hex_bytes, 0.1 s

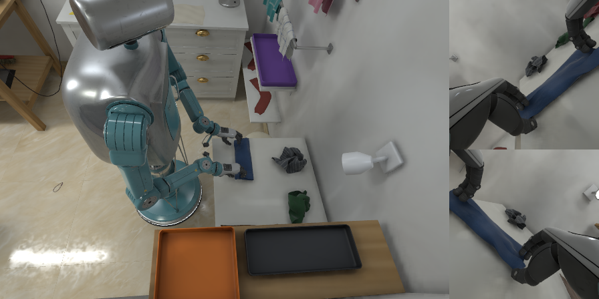R 142 1051 477, 38 93 2, 92 -38 6, 31, tips 15 24 124, 21 69 125, 4 69 125. L 129 1050 666, 38 93 3, -92 38 -6, 31, tips 15 -24 125, 21 -69 125, 4 -70 125. Base. Camera 1079, 7 86 51, 100 -8 0

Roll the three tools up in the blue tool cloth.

800800800800800800AF3800800800800800800800800800800800800800800800AF2800800800800800800800800800800800800
